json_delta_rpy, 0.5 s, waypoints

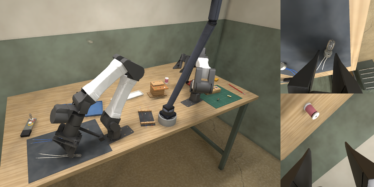R 266 -329 133, 94 10 -34, 10 85 51, 75. L 49 509 20, 9 46 -88, -81 55 20, 33. Camera -570 601 660, 70 -50 -51, -58 -82 2

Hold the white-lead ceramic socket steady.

{"left": {"position": {"x": -0.1, "y": 1.0, "z": -3.8}, "rotation": {"roll": -0.1, "pitch": 0.0, "yaw": -0.1}, "grip": 0.26}}
